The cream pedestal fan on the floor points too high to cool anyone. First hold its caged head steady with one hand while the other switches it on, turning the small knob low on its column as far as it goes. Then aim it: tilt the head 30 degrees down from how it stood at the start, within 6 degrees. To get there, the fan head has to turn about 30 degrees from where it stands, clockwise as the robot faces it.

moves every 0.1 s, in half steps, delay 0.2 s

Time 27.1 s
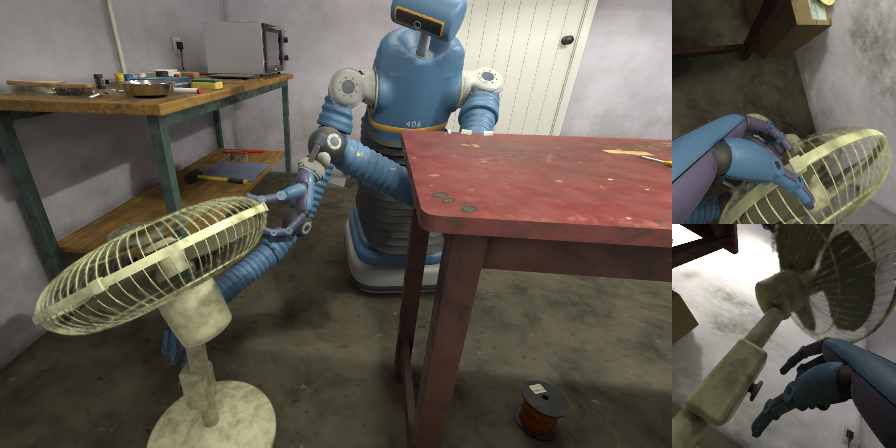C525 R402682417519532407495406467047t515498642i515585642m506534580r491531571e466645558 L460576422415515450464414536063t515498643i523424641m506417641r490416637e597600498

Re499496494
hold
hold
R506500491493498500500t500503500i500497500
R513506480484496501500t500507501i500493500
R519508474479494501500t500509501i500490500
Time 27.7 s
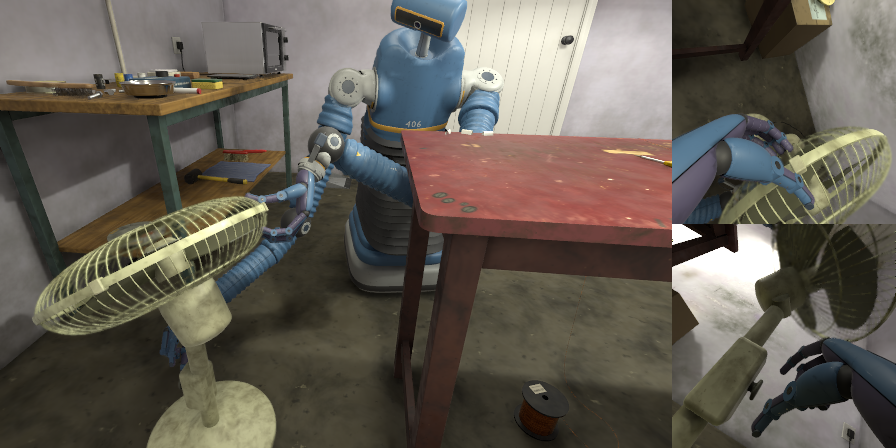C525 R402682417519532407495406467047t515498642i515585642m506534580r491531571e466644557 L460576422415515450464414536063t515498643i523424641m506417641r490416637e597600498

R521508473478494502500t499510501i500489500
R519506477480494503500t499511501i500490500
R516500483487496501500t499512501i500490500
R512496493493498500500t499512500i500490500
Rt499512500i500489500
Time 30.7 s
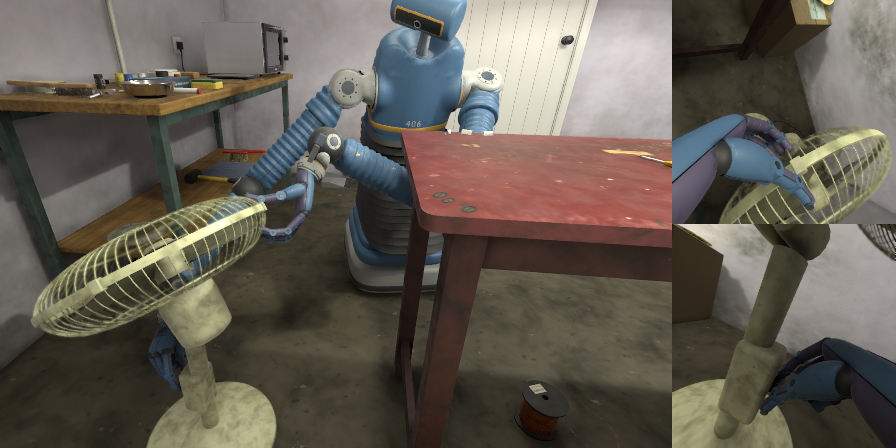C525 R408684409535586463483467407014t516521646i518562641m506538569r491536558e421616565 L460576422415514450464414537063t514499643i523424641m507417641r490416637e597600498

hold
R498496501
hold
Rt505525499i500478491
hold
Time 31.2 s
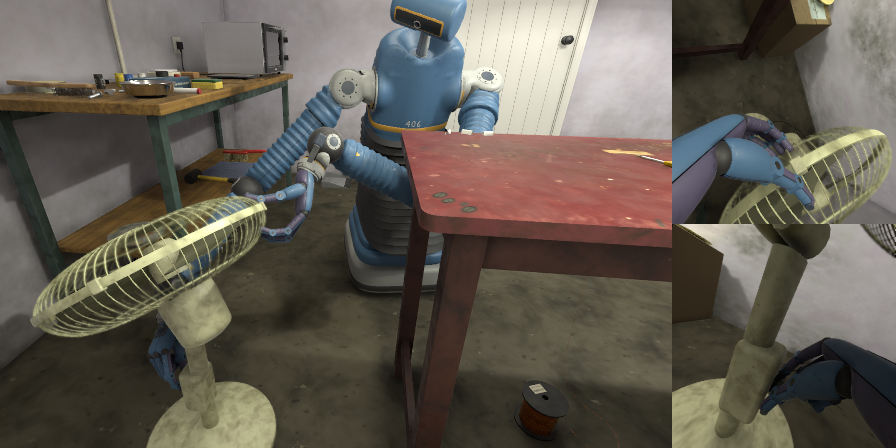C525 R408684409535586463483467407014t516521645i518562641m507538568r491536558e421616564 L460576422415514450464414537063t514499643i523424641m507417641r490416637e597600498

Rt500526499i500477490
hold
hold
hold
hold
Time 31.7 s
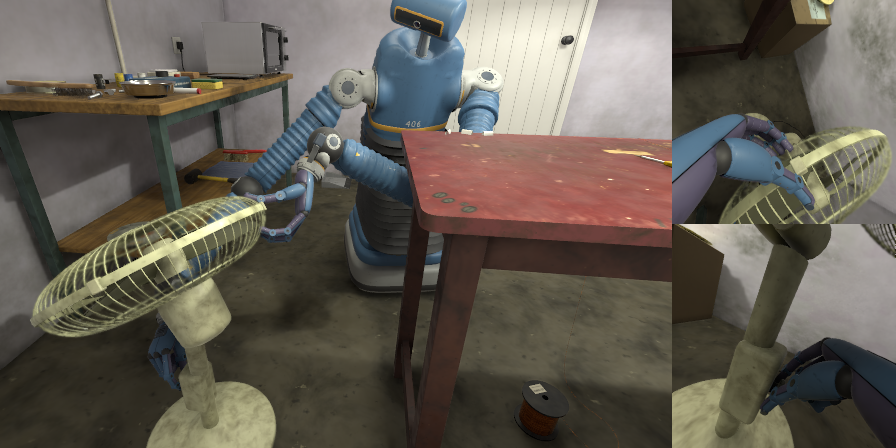C525 R408684409535586464483467407013t515521646i516562641m507538568r491536558e421616564 L460576422415514450464414537063t514499643i523424641m507417641r490416637e597600498

Rr499500500
Rt501518499i501483493m500498501r500499502
Rt501504499i500496498m500497507r500498506
Rt500493499i499506501m500498506r501495509
Rt500492499i499508501m500498510r500497509
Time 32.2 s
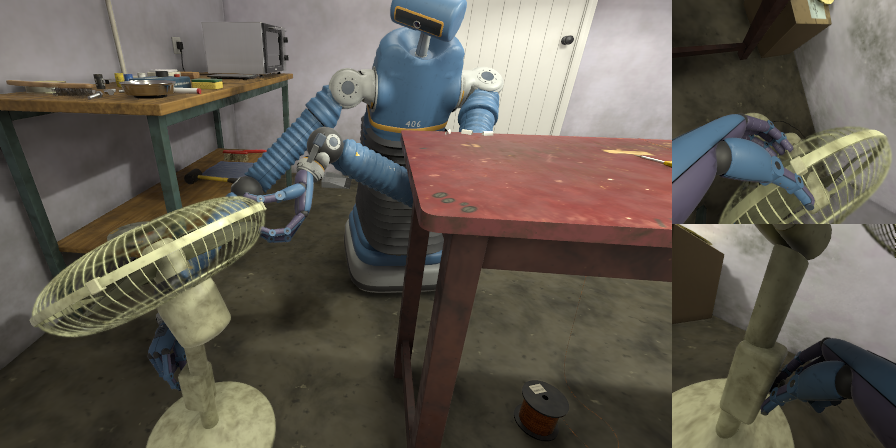C525 R408684409535586464483468407013t514521646i516562641m506537568r491535558e421616564 L460576422415514450464414537063t514499643i523424641m507417641r490417638e597600498

Rt500492499i499508501r500499507
Rt500494499i499506501
Rt499496499i500502500m501499504
R501494502t499500500i500499500m501500502
R493494504499500506500t499502500m500500502
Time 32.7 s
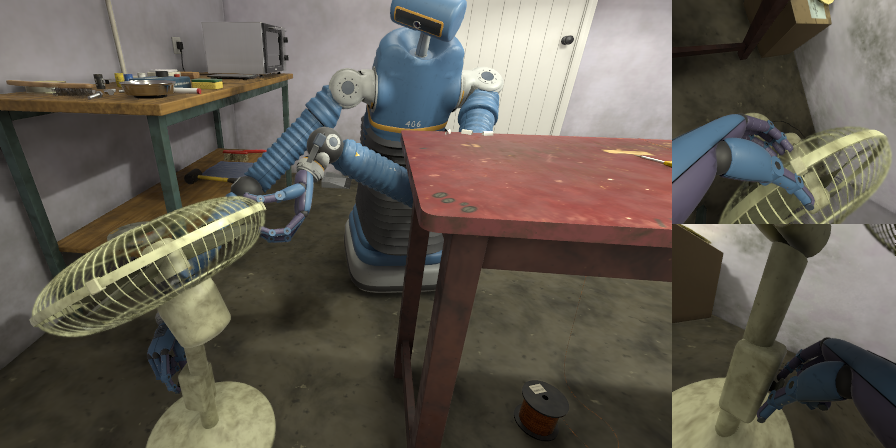C525 R408684409535587464483468407027t516511644i515571642m506535577r491531570e421616564 L460576422415514450464414537063t514499643i523424641m507418641r490417638e597600498

R486494511498502508500
R480500522497504511500i500499500
R480512536497504514500
R491530553495504510500
R507550568494502506500
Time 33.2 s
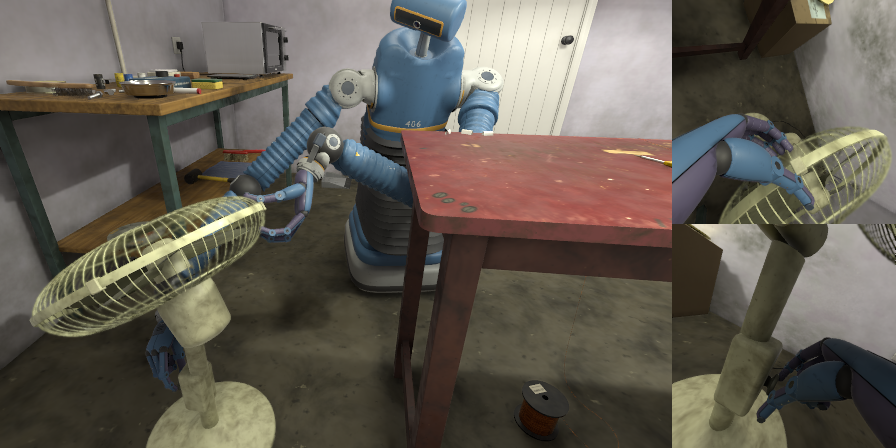C525 R405685411530588463483466407026t516512644i515571642m506535579r491532571e419615567 L460576422415514450464414537063t514499643i523424641m507417641r490416638e597600498

R530564571496502505500e531546558
R544564562496502505500e537548552
R558562549498502504500e543546539
R572558533498502504500e546544525
R582554518496502505500e545540512
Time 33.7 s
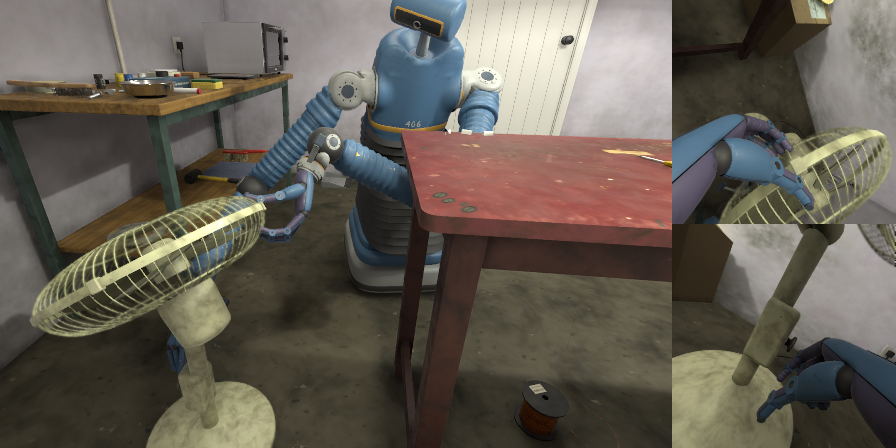C525 R408699427523588459484461409026t516512644i515570642m506535579r491532571e422622583 L460576422415514450464414537063t514499643i523424641m507418641r490417638e597600498

R587550507e546540502
R579536498497500502500e560548498
R562524494497500502500e579558498
R537522496e574552494
R513524499e546532488
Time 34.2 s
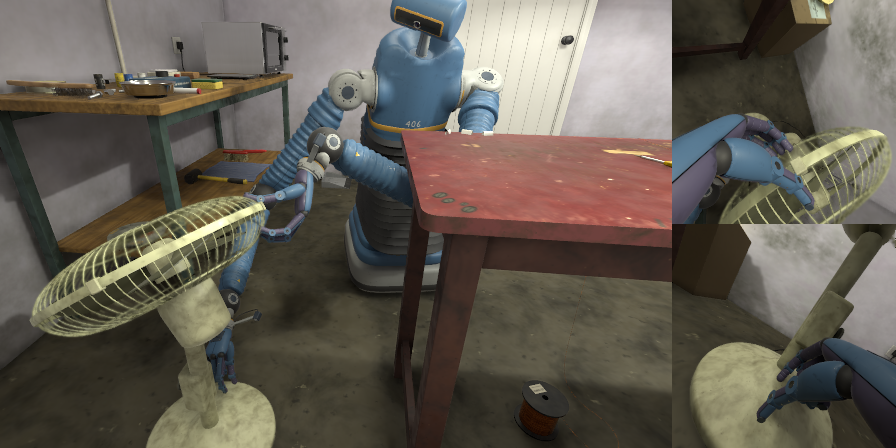C525 R428714431520588456484458411026t516512644i515570642m506535579r491532571e433632588 L460576422415514450464414537063t514499643i523424641m507417641r490417638e597600498

R503520501e524514485
R500510500e514508489
R501504502e511506491
Rt498501500e512508493
Rt497501500
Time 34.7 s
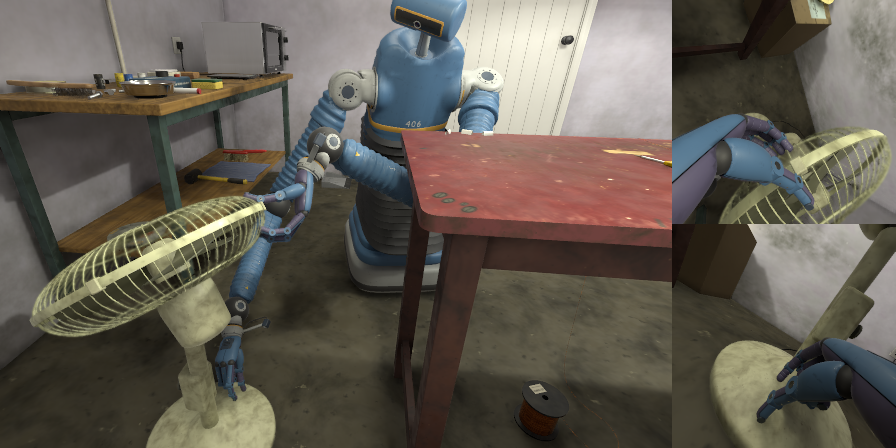C525 R433720430519587455484458411026t517512644i515570642m506535579r491532571e443639587 L460576422415514450464414537063t514499643i523424641m507417641r490416638e597600499

hold
hold
Rt496500500
hold
Rt495500500 L491494508498502501500
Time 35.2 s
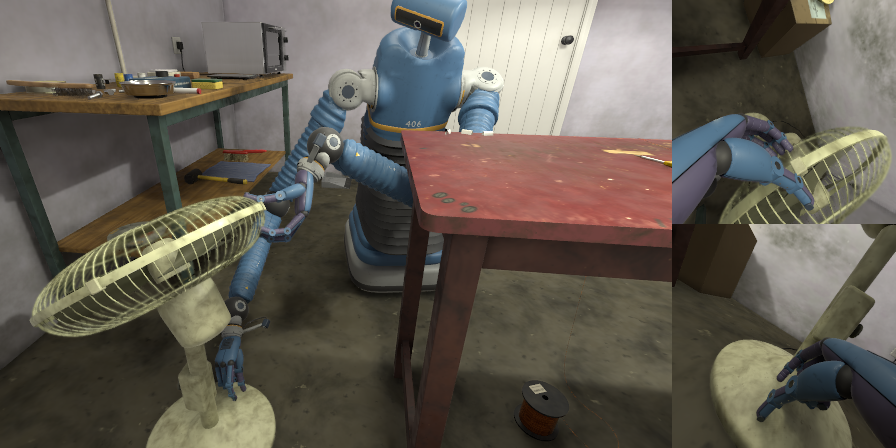C525 R433720430519588456484459410025t517513644i515570642m506535579r491532571e442638586 L460576422415514450464414537063t514499643i523424641m507418641r490417638e597600499

R503502501 L484492512494502499500
Rt494500500 L471488518491504496500
L461484524490506495500t500497501r499501500e480480494
R504502502 L456482527489506493500e480474491
L456484527489506493500e479474492
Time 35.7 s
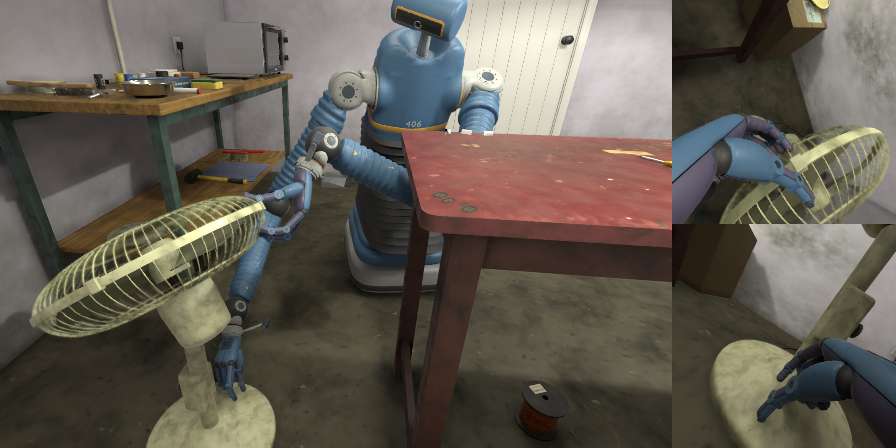C525 R433720430520588456484459410025t515513644i515570642m506535579r491532571e442638586 L457575424415515450461418541062t516497643i523424641m507416641r490416638e595597497

L454488528487508494500e478476495
L454490528487508494500e478476495
L456492527489508493500e478474495
Rt496498499 L456492527489508493500t500496500i500502500m499505501e476474496
Rt496497499 L458494526489508493500r500501500e476474496
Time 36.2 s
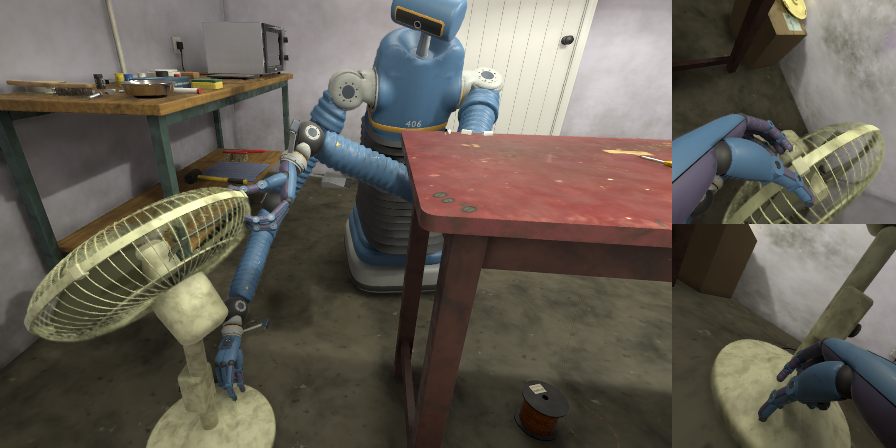C525 R433720430519588456484458411024t514514645i515570642m506535579r491532571e443638586 L449573429415518451455426551060t515496644i523425641m507417640r490416637e592591494

L458496526489508493500t500496501i500503501e476474496
Rt496496499 L458498526489508493500t500495501i500503500m499505501e476472496
Rt496495499 L458500526490510492500e476470496
R500498504 L464500522491508494500m499505502r500501500e478476499
R500496504t496494499 L474500519492506495500i500501500e482484502
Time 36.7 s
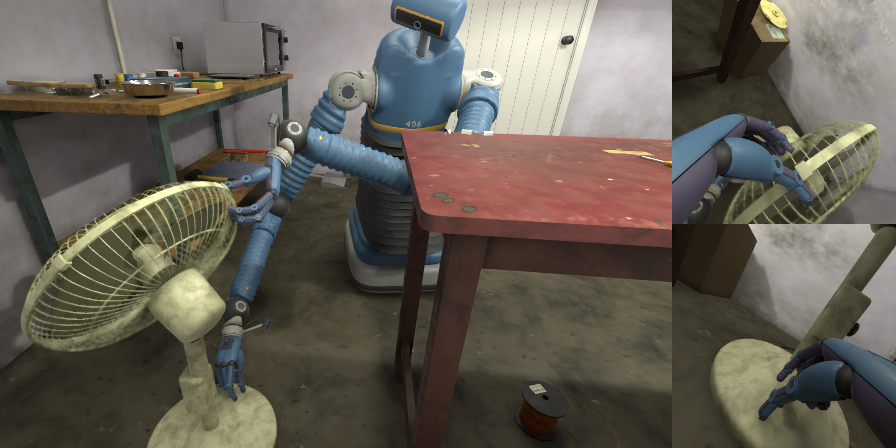C525 R433720430519587455484458411023t515515644i515570642m506536579r491532571e443639586 L440572435414521453451437560056t515495644i523427642m507420640r490417637e587582492

L482500513e488494503
R501496502 Lt501494501i500501500m500504501r500501500
Rt496495499
Lt501495501
Rm501499501 Lt501497501i500499501
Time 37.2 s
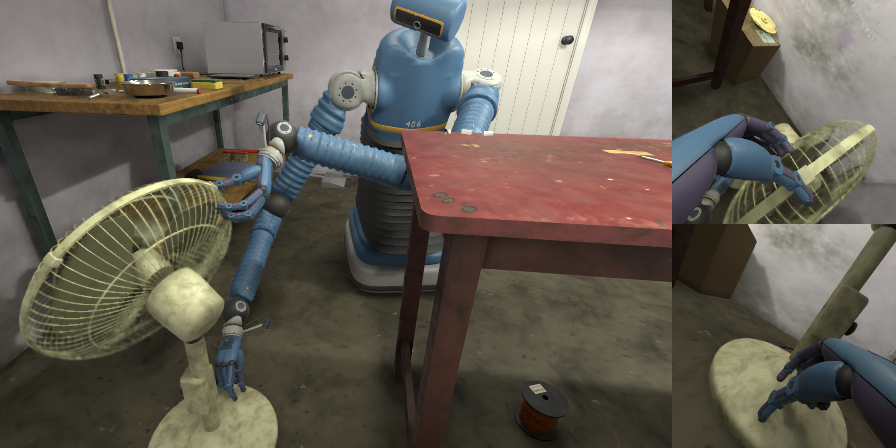C525 R433720430519587455484458411025t515513644i515570642m506535579r491532571e443639587 L435573438414524454449443565054t514495644i523430641m506422641r490418637e584577491

R500496504 Lt501498501m500503501
hold
Lt501498500
Lt501499500i500498500m499501501r500499500
R500494504t496498499 Lt501509501i500489501m499493502r500493501
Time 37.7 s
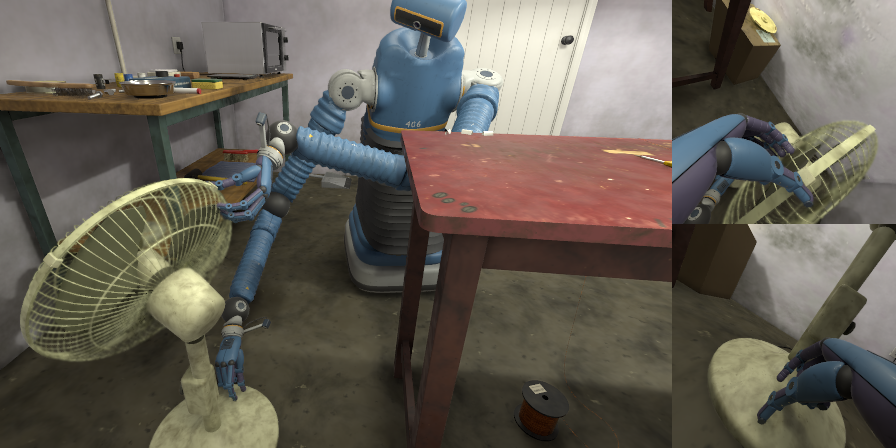C525 R433720430519587455484458411026t515511644i515570642m506535579r491532571e443639587 L435573438414524454449443565055t514496644i523429642m507422641r490419637e584577491

R500492504 Lt502516501i500476501m500482502r500484500
R503488505t497499499 L498498504t502524497i500473500r500482500
R504482507t497500499 L501496506t502512498m500484501r500487499
R504476510t499502500e507504512 L514494510t500509497m500490499
R504468514t500502500e521512518 L525490517t500503499m500494499
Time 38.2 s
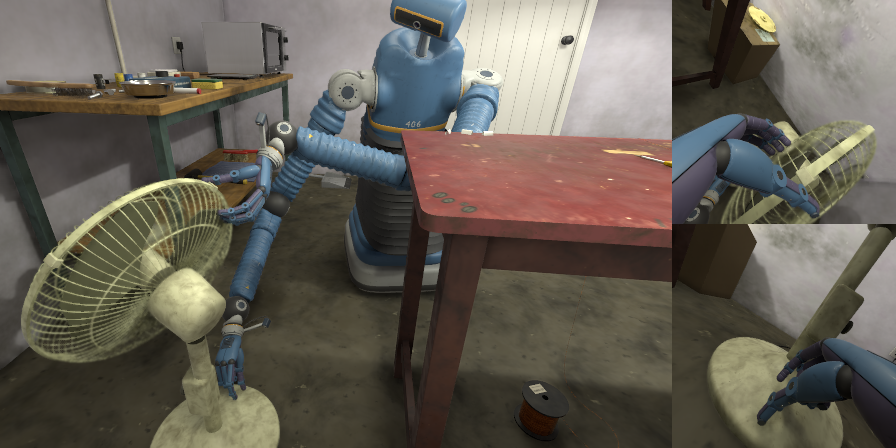C525 R433719431519587455484458411027t514510644i515570642m506535579r491532571e442638588 L434573438414523455450443565089t515511644i523406643m506407643r490404638e584577491

R505462520e526516526 L535488523m500498499
R506456525e525516532 L543484527
R506454525e531518530 L549484526
R505458523m500499501e537520526 L544484525
R503466517e534518517 L532486518
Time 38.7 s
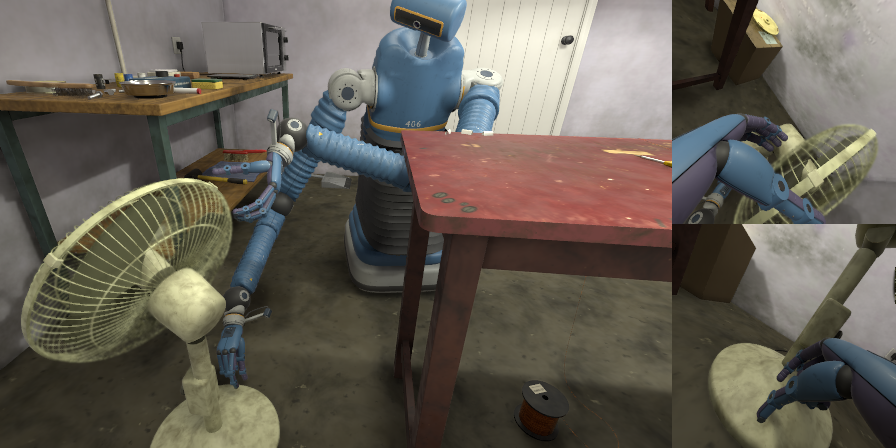C525 R434711435519587455484458411026t516512644i515570642m506535579r491532571e446641595 L441571443414523455451443565106t515519642i523398643m506398642r489398637e591580489

R503478512e522512510 L520492513
R503488505e510506501 L511496507
Re501500497 L504496502
hold
hold
